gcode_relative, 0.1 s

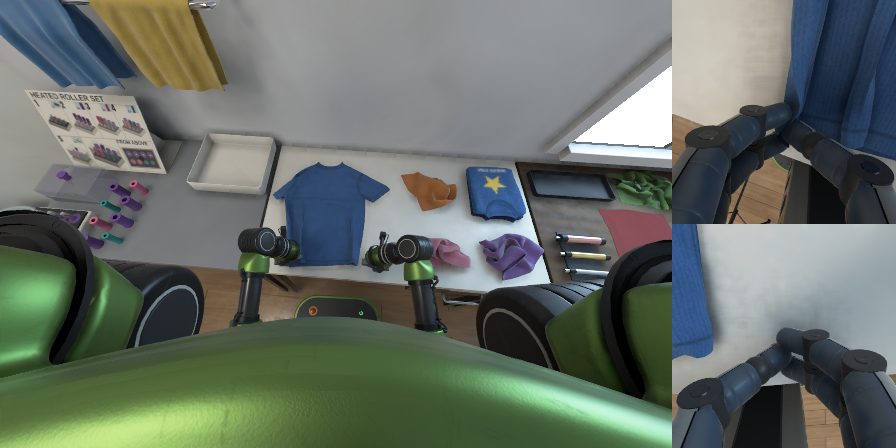R 285 -123 812, 0 0 -100, -6 -100 0, 0, tips 0 -4 144, 12 4 146, -12 4 146. L 289 187 814, 0 17 -99, 18 -97 -17, 0, tips 0 7 146, 12 -4 148, -12 -3 147. Base. Head 3 66. Camera 90 3 1600, 41 2 -91, 5 -100 0

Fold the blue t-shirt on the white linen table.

T1 G91 G1 X-0.7 Y-0.6 Z-0.5
T2 G91 G1 X-0.6 Y-0.4 Z-0.4
